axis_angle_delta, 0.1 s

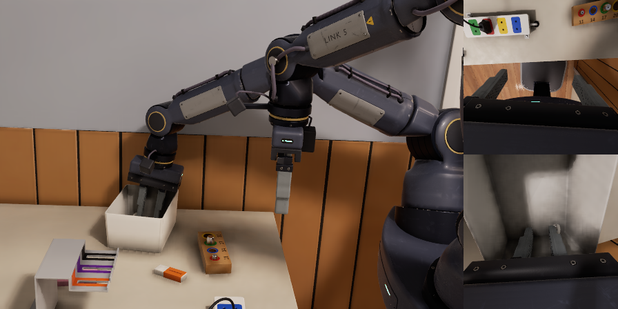R 662 -224 25, 16 0 -99, 99 -1 16, 26. L 374 55 216, 0 0 -100, 0 -100 0, 110. Camera 387 1010 604, 7 -94 -33, -99 -10 5

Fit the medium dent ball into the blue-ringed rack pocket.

right position: 0.1 0.1 0.8; rotation: -0.68 0.73 0.01 2.4
left position: 0.0 0.0 0.0; rotation: -0.13 -0.99 -0.06 0.1
